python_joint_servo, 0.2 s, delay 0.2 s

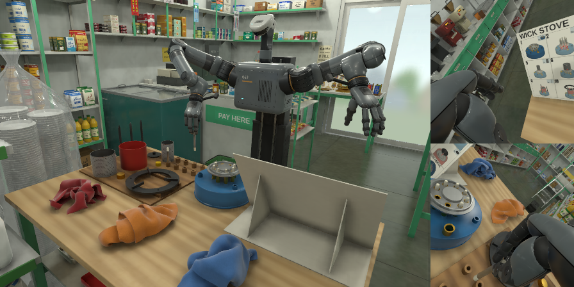R joints 109 82 -112 126 -111 40 -123, 475 -125 213, 2 0 -100, 93 36 2, 0, tips 17 37 123, 24 52 124, 6 54 124, -13 42 57. L joints 71 139 -74 116 -91 59 -132, 398 522 332, 0 0 -100, -70 -71 0, 96, tips 17 13 122, 29 -106 123, 6 -107 125, -18 -107 121. Torso joints 684. Camera 1417 636 579, -78 -53 -33, -57 82 2
right.servo_j([1.909, 1.438, -1.954, 2.206, -1.943, 0.703, -2.141])
right.gripper.move(0.000)
right.move_thumb(0.017, 0.037, 0.123)
right.move_index(0.024, 0.052, 0.124)
right.move_middle(0.006, 0.054, 0.124)
right.move_ring(-0.013, 0.042, 0.057)
left.servo_j([1.235, 2.418, -1.300, 2.030, -1.595, 1.031, -2.299])
left.gripper.move(0.096)
left.move_thumb(0.017, 0.013, 0.122)
left.move_index(0.029, -0.106, 0.123)
left.move_middle(0.006, -0.107, 0.125)
left.move_ring(-0.018, -0.107, 0.121)
torso.move(0.684)

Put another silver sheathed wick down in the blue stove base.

right.servo_j([1.917, 1.132, -1.829, 2.050, -1.905, 0.756, -2.032])
right.move_thumb(0.018, 0.046, 0.120)
right.move_index(0.024, 0.048, 0.123)
right.move_middle(0.006, 0.050, 0.122)
left.servo_j([1.235, 2.419, -1.301, 2.030, -1.593, 1.030, -2.301])
